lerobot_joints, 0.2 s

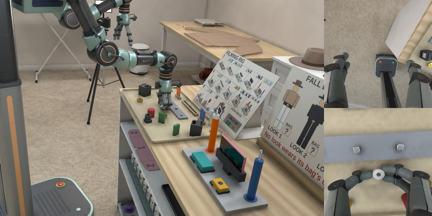R joints 19 4 65 3 -85 106, 513 -276 4, -1 -2 -100, -31 -95 2, 19, tips 0 -19 130, 12 17 131, -12 16 131. L joints 32 -8 83 -7 -115 91, 567 184 218, 0 0 -100, 0 -100 0, 126, tips 0 75 145, 12 -74 147, -12 -74 147. Torso joints 846. Base. Camera -387 -1374 643, 58 71 -41, 79 -60 8
{"right_j1.pos": 18.8, "right_j2.pos": 4.0, "right_j3.pos": 65.3, "right_j4.pos": 2.7, "right_j5.pos": -84.5, "right_j6.pos": 106.4, "right_grip.pos": 15, "right_thumb_x.pos": 0.0, "right_thumb_y.pos": -18.8, "right_thumb_z.pos": 129.5, "right_index_x.pos": 11.5, "right_index_y.pos": 17.3, "right_index_z.pos": 130.8, "right_middle_x.pos": -11.5, "right_middle_y.pos": 16.4, "right_middle_z.pos": 131.2, "left_j1.pos": 32.4, "left_j2.pos": -7.9, "left_j3.pos": 83.3, "left_j4.pos": -7.3, "left_j5.pos": -115.4, "left_j6.pos": 91.1, "left_grip.pos": 100, "left_thumb_x.pos": 0.0, "left_thumb_y.pos": 75.1, "left_thumb_z.pos": 145.5, "left_index_x.pos": 11.5, "left_index_y.pos": -74.1, "left_index_z.pos": 146.5, "left_middle_x.pos": -11.5, "left_middle_y.pos": -74.1, "left_middle_z.pos": 146.5, "t1.pos": 845.7, "forward.pos": 0.0, "left.pos": 0.0, "turn_left.pos": 0.0}

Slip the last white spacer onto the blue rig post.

{"right_j1.pos": 18.8, "right_j2.pos": 4.1, "right_j3.pos": 65.3, "right_j4.pos": 2.8, "right_j5.pos": -84.4, "right_j6.pos": 106.3, "right_grip.pos": 10, "right_thumb_x.pos": 0.0, "right_thumb_y.pos": -17.9, "right_thumb_z.pos": 129.4, "right_index_x.pos": 11.5, "right_index_y.pos": 13.6, "right_index_z.pos": 130.8, "right_middle_x.pos": -11.5, "right_middle_y.pos": 13.6, "right_middle_z.pos": 131.1, "left_j1.pos": 32.4, "left_j2.pos": -7.9, "left_j3.pos": 83.3, "left_j4.pos": -7.3, "left_j5.pos": -115.4, "left_j6.pos": 91.1, "left_grip.pos": 100, "left_thumb_x.pos": 0.0, "left_thumb_y.pos": 75.2, "left_thumb_z.pos": 145.4, "left_index_x.pos": 11.5, "left_index_y.pos": -74.1, "left_index_z.pos": 146.5, "left_middle_x.pos": -11.5, "left_middle_y.pos": -74.1, "left_middle_z.pos": 146.5, "t1.pos": 845.7, "forward.pos": -0.1, "left.pos": 0.0, "turn_left.pos": 0.0}
